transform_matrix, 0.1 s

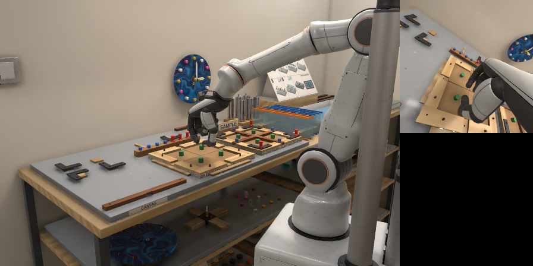R 492 -103 931, 3 -1 -100, 90 -44 3, 12, tips 24 43 154, 25 91 156, 9 61 105, -14 57 93, -30 55 85. Base. Camera -107 976 1312, 47 -84 -26, -87 -49 -1
matrix: 0.436 0.899 0.034 0.492 0.900 -0.436 -0.011 -0.103 0.005 0.035 -0.999 0.931; gripper: 0.012; thumb: 0.024 0.043 0.154; index: 0.025 0.091 0.156; middle: 0.009 0.061 0.105; ring: -0.014 0.057 0.093; little: -0.030 0.055 0.085
base: 0.000 0.000 0.000

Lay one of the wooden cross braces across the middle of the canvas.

matrix: 0.436 0.899 0.034 0.492 0.900 -0.436 -0.011 -0.102 0.005 0.035 -0.999 0.931; thumb: 0.024 0.042 0.154; middle: 0.009 0.062 0.105; ring: -0.014 0.057 0.094
base: -0.002 -0.007 0.000
